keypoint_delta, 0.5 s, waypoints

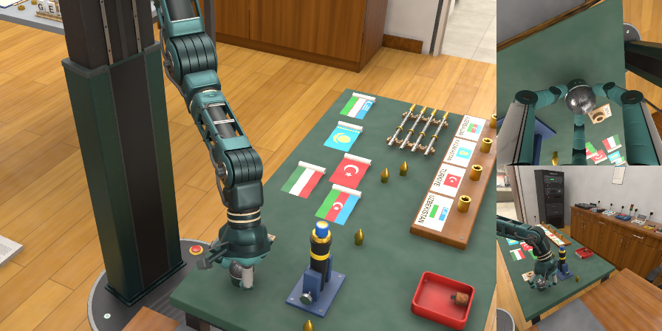R -17 833 818, -5 96 28, -15 -28 95, 48, tips 0 -30 152, 28 16 152, -29 17 152. Camera 870, 0 58 81, 100 1 0

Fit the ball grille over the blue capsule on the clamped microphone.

R501479500497496516502506483t500518493i477487490m521488491
